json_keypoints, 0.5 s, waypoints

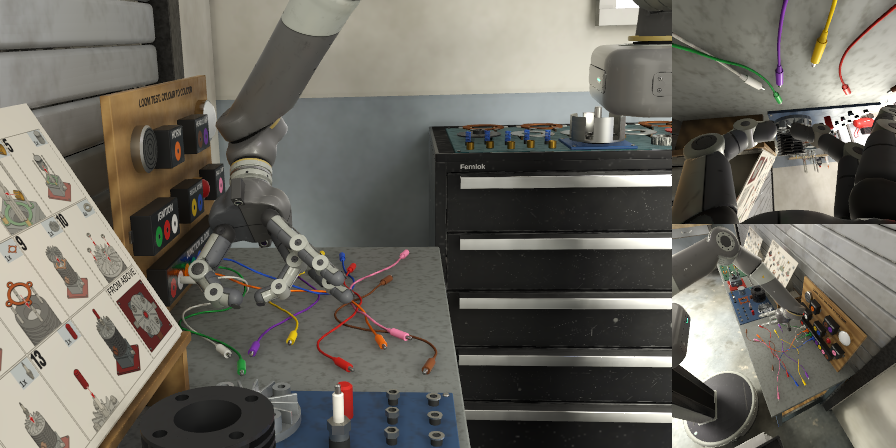R 602 253 76, -16 64 -75, -99 -10 13, 16, tips 0 -21 158, 30 122 159, 0 18 160, -30 123 159. Base. Camera 275 1131 411, 22 -94 -24, -97 -22 -3
{"arm": {"points": [620.8, 176.0, 166.0, 619.1, 254.7, 73.7, 583.9, 251.2, 78.2], "thumb": [0.0, -21.0, 157.9], "index": [30.3, 122.3, 159.2], "middle": [0.0, 17.9, 160.1], "ring": [-30.3, 122.8, 158.8]}, "base": [0.0, 0.0, 0.000]}

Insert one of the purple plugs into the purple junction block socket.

{"arm": {"points": [621.0, 160.9, 105.2, 619.8, 239.7, 13.1, 584.9, 236.5, 17.5], "thumb": [0.0, -20.9, 158.0], "index": [30.3, 125.8, 155.7], "middle": [0.0, 17.7, 160.1], "ring": [-30.3, 125.4, 156.2]}, "base": [0.2, 0.0, 0.000]}
